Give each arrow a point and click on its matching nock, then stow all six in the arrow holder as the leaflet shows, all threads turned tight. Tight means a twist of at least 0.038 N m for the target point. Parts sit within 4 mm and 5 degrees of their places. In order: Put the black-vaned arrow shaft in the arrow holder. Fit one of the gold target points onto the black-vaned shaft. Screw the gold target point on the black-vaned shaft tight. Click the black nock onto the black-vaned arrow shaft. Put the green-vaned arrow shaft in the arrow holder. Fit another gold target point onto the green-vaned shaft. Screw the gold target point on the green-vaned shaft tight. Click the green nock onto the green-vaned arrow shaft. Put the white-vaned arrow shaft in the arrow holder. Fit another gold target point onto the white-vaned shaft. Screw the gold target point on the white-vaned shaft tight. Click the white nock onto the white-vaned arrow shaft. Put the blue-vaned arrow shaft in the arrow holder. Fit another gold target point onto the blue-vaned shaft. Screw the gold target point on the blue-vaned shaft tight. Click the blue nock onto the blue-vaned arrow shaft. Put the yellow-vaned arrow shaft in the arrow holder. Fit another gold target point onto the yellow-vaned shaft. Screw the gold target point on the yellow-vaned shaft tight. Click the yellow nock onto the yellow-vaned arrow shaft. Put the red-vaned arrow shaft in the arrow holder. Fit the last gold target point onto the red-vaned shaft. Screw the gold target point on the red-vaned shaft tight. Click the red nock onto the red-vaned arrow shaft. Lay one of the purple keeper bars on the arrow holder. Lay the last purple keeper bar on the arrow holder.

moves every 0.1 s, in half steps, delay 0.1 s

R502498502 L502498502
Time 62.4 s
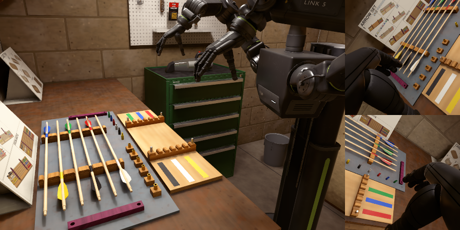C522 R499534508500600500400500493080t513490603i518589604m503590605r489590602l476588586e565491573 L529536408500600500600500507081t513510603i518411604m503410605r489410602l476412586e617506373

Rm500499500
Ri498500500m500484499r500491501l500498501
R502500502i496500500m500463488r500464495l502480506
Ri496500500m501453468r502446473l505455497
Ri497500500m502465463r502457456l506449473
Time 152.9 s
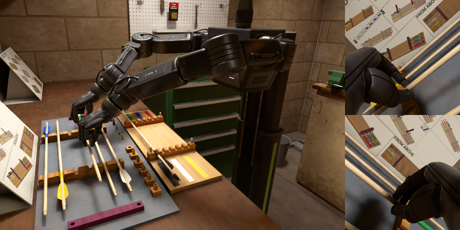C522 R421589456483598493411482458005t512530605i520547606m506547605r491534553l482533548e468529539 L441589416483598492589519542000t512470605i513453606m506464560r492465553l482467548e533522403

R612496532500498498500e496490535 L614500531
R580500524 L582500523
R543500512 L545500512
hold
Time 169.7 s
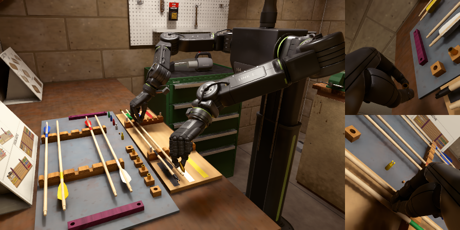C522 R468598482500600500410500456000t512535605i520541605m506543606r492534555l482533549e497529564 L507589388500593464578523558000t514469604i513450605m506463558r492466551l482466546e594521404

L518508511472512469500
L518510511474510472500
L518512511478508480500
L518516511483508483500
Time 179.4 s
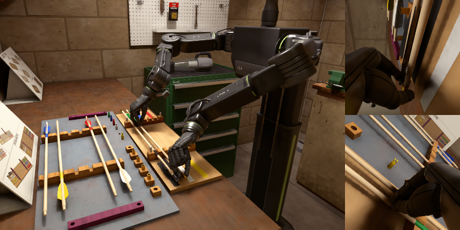C522 R468601481499600499410499457000t512536605i521541605m505544606r492534552l482533547e498532563 L509603398520574436589513543003t513470604i513447605m506463558r492466551l482466546e578529412

L498488498
L498478500502500500500t501503500i500498500
L498474500506498499500t500510500i500492500m500500502r500500502l500500501
L498478500509498496500t500516500i500487500
L500482498517496493500t499513500i499490500m500501503r500501502l500500501
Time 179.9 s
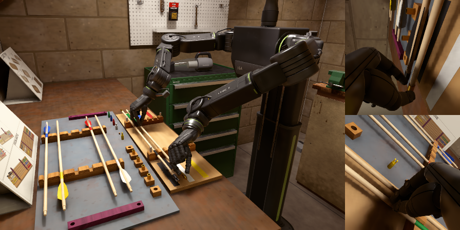C522 R468601481499600499410499457000t512536605i521541605m505544606r492534552l482533547e498532563 L510600398520575437589512543007t514474604i513444605m506464558r492466552l482466546e579528411

L500486498522496490500m499500503r500500502l500500501
L502488498530494488500l500500501
L502488498536492485500l500501503
L502488498536492487500t500501500r500500501
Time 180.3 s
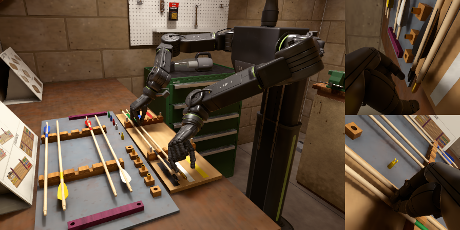C522 R468601481499600499410499457000t512536605i521541605m505544606r492534552l482533547e498532563 L510598398526581447589502546024t513486604i512435605m505464562r492466554l482466548e581525409

L502490500536494487500l500500501
L500492500532494488500l501500500e509490496
L500494498532494488500e504490499
L502494498532494488500l500501500
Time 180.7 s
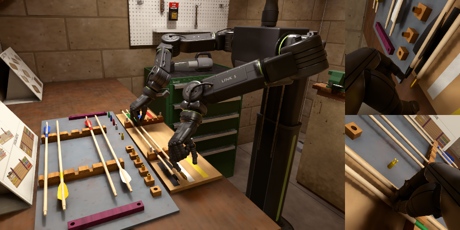C522 R468601481499600499410499457000t512536605i521541605m505544606r492534552l482533547e498532563 L512596398534588465586486549025t513487604i512434605m505464562r492466555l482467550e584523408

L502494498532494488500
L502492498536492485500
L504492497540492484500
L503494495542492484500
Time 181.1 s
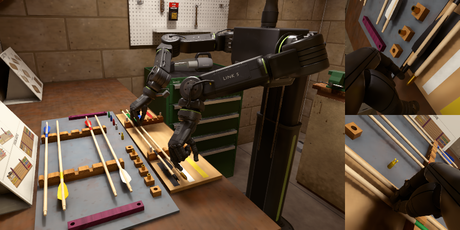C522 R468601481499600499410499456000t512536605i521541605m505544606r492534552l482533547e498532563 L513595399541590484583471548025t513487604i512434605m505464562r492466555l482468550e584523408

L504494497542492484500
L502498498538492485500
L502500500534494487500
L500502498526494489500
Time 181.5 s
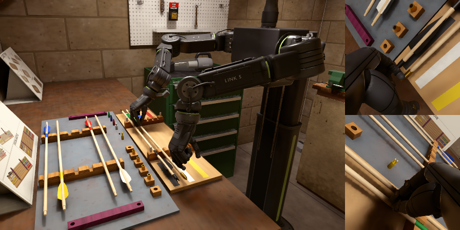C522 R468601481499600499410499456000t512536605i521541605m505544606r492534552l482533547e498532563 L514594399550587507577452542025t513487604i512434605m505464562r492466555l482468550e582525409

L500504498523496492500
L497510496521496492500e476506513
L496516499519496492500e474504515
L496514499513496493500
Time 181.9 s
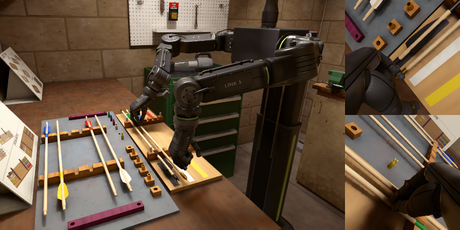C522 R468601481499600499410499456000t512536605i521541605m505544606r492534552l482533547e498532563 L515593399553582520574443537025t513487604i512434605m505464562r492466555l482468550e579527411

hold
hold
hold
hold
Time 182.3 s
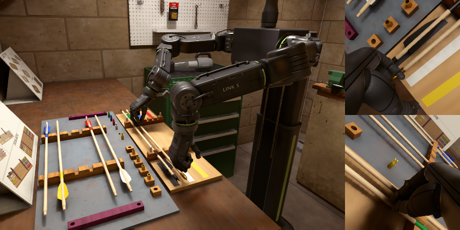C522 R468601481499600499410499456000t512536605i521541605m505544606r492534552l482533547e498532563 L515595399555579527571438534025t513487604i512434605m505464562r492466555l482468550e576528413

L489514498
L485526495
L491530498
L503524504
L516524509i500493501
